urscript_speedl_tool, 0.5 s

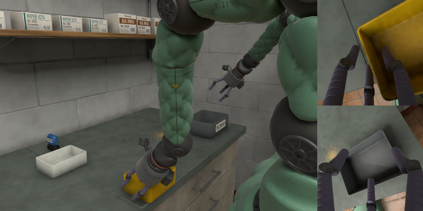R 311 268 1304, -53 75 40, 60 0 80, 80. L -76 428 671, -50 77 38, 61 0 79, 45. Camera 463, 0 25 97, 100 0 0

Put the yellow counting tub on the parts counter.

speedl(in_tool([0.000, 0.000, 0.000, 0.00, 0.00, 0.00]), a=5) # right
rq_move(54) # right
speedl(in_tool([0.000, -0.002, -0.001, 0.00, 0.00, 0.00]), a=5) # left
rq_move(238) # left
